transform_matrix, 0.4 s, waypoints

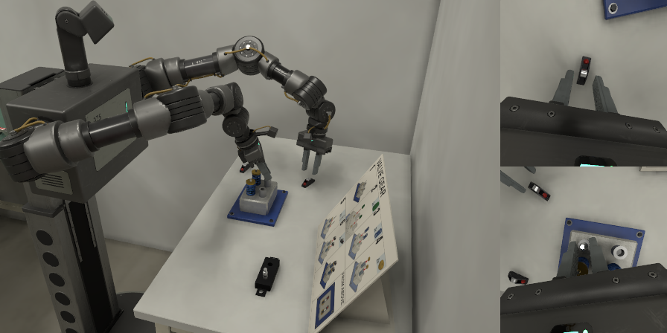R 536 185 106, 42 18 -89, 38 -92 -1, 19. L 647 332 61, -7 -16 -98, -92 40 0, 32. Base. Camera 848 -981 830, -26 83 -50, 95 30 0
right matrix: 0.826 0.382 0.416 0.536 0.337 -0.924 0.178 0.185 0.452 -0.007 -0.892 0.106; gripper: 0.019
left matrix: -0.395 -0.916 -0.067 0.647 -0.902 0.400 -0.163 0.332 0.176 -0.004 -0.984 0.061; gripper: 0.032
base: 0.000 0.000 0.000

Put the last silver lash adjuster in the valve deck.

right matrix: 0.825 0.382 0.416 0.535 0.337 -0.924 0.179 0.185 0.453 -0.008 -0.892 0.120
left matrix: -0.387 -0.920 -0.065 0.647 -0.905 0.392 -0.162 0.332 0.174 -0.004 -0.985 0.062
base: 0.000 0.000 0.001
